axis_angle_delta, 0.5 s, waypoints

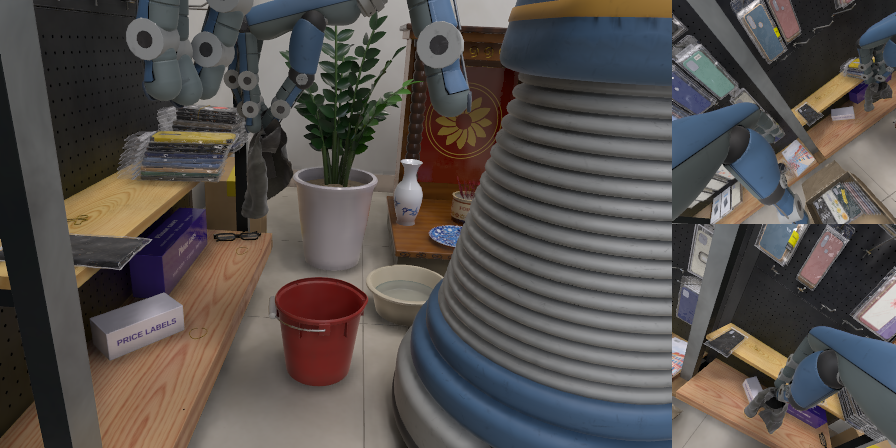R 539 117 599, 20 2 -98, 97 11 21, 0, tips 25 65 198, 37 85 201, 7 82 198, -22 80 194. L 383 486 687, 0 0 -100, -100 0 0, 154, tips 26 17 196, 37 -167 198, 7 -168 200, -22 -169 194. Camera 314 841 712, 13 -93 -35, -99 -16 4

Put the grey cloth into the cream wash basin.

right position: -7.5 -15.7 -5.4; rotation: -0.09 0.99 -0.05 3.4; thumb: 0.5 3.3 -1.4; index: -0.1 -2.3 -1.0; middle: 0.1 -0.6 -0.4
left position: 0.0 0.0 0.0; rotation: 0.72 -0.70 -0.02 0.1
